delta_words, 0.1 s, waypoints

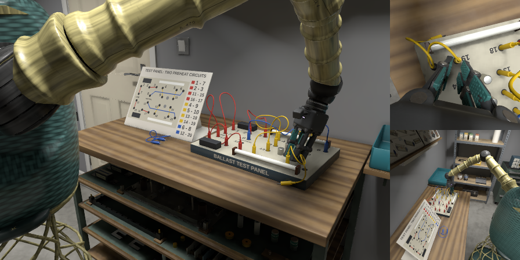R 305 377 845, -33 94 -10, -29 0 96, 21. Base. Camera 441, -1 33 95, 100 2 0

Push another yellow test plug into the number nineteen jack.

R up 1 tipaway 0 open 6 B500500500
